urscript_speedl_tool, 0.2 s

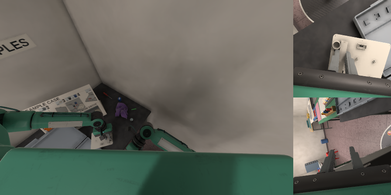R -122 606 41, -60 50 -63, 24 86 46, 36. L -276 740 200, 6 97 -24, -96 0 -27, 14. Base. Camera 819, 0 80 60, 100 0 0

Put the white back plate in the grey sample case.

speedl(in_tool([0.000, 0.000, 0.000, 0.00, 0.00, 0.00]), a=5) # right
rq_move(171) # right
speedl(in_tool([0.001, 0.091, -0.004, 0.32, 0.01, -1.16]), a=5) # left
rq_move(255) # left
set_base([0.000, 0.000, 0.00])
